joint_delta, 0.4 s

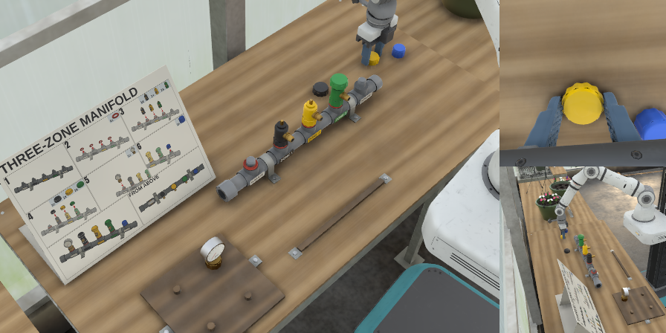R joints 27 58 89 0 33 -21, 589 -265 18, 0 0 -100, -10 -100 0, 43. Torso joints 590. Base. Camera -48 947 1228, 41 -46 -79, -75 -67 0

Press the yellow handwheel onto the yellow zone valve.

R462405574500521538489 B500500500
